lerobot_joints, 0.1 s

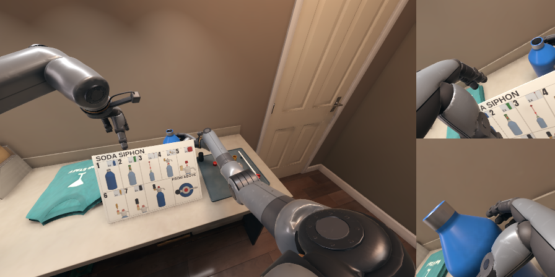R joints 47 17 12 44 83 -51 4, 791 -178 155, 18 96 -22, 98 -18 -1, 96, tips 17 -20 118, 30 114 119, 6 115 120, -19 114 117. L joints 96 51 -65 86 -107 83 -124, 606 25 383, 0 0 -100, -100 0 0, 96, tips 17 13 122, 29 -106 123, 6 -107 125, -13 -40 67. Torso joints 738. Base. Head -29 35. Camera 127 -42 649, 72 -39 -58, -48 -88 0
{"right_j1.pos": 46.6, "right_j2.pos": 17.3, "right_j3.pos": 11.7, "right_j4.pos": 43.7, "right_j5.pos": 83.4, "right_j6.pos": -51.0, "right_j7.pos": 3.9, "right_grip.pos": 100, "right_thumb_x.pos": 17.0, "right_thumb_y.pos": -20.5, "right_thumb_z.pos": 117.6, "right_index_x.pos": 29.9, "right_index_y.pos": 113.6, "right_index_z.pos": 119.0, "right_middle_x.pos": 5.6, "right_middle_y.pos": 114.8, "right_middle_z.pos": 120.3, "right_ring_x.pos": -18.7, "right_ring_y.pos": 114.4, "right_ring_z.pos": 116.9, "left_j1.pos": 95.5, "left_j2.pos": 51.3, "left_j3.pos": -65.0, "left_j4.pos": 86.4, "left_j5.pos": -107.3, "left_j6.pos": 83.2, "left_j7.pos": -124.2, "left_grip.pos": 100, "left_thumb_x.pos": 16.8, "left_thumb_y.pos": 13.0, "left_thumb_z.pos": 121.8, "left_index_x.pos": 29.1, "left_index_y.pos": -106.0, "left_index_z.pos": 123.5, "left_middle_x.pos": 5.6, "left_middle_y.pos": -106.9, "left_middle_z.pos": 124.6, "left_ring_x.pos": -13.1, "left_ring_y.pos": -39.9, "left_ring_z.pos": 67.0, "t1.pos": 737.7, "forward.pos": 0.0, "left.pos": 0.0, "turn_left.pos": 0.0, "pan.pos": -28.6, "tilt.pos": 35.4}

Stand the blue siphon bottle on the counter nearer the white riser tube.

{"right_j1.pos": 47.1, "right_j2.pos": 16.3, "right_j3.pos": 11.5, "right_j4.pos": 43.0, "right_j5.pos": 83.1, "right_j6.pos": -50.0, "right_j7.pos": 3.4, "right_grip.pos": 100, "right_thumb_x.pos": 17.0, "right_thumb_y.pos": -15.5, "right_thumb_z.pos": 120.6, "right_index_x.pos": 28.9, "right_index_y.pos": 108.6, "right_index_z.pos": 122.0, "right_middle_x.pos": 5.6, "right_middle_y.pos": 109.8, "right_middle_z.pos": 123.3, "right_ring_x.pos": -17.8, "right_ring_y.pos": 109.4, "right_ring_z.pos": 119.9, "left_j1.pos": 95.6, "left_j2.pos": 51.3, "left_j3.pos": -65.0, "left_j4.pos": 86.4, "left_j5.pos": -107.3, "left_j6.pos": 83.3, "left_j7.pos": -124.1, "left_grip.pos": 100, "left_thumb_x.pos": 16.8, "left_thumb_y.pos": 12.6, "left_thumb_z.pos": 122.0, "left_index_x.pos": 29.1, "left_index_y.pos": -106.0, "left_index_z.pos": 123.5, "left_middle_x.pos": 5.6, "left_middle_y.pos": -106.9, "left_middle_z.pos": 124.6, "left_ring_x.pos": -12.9, "left_ring_y.pos": -40.0, "left_ring_z.pos": 67.1, "t1.pos": 737.7, "forward.pos": 0.0, "left.pos": 0.0, "turn_left.pos": 0.0, "pan.pos": -28.6, "tilt.pos": 35.4}
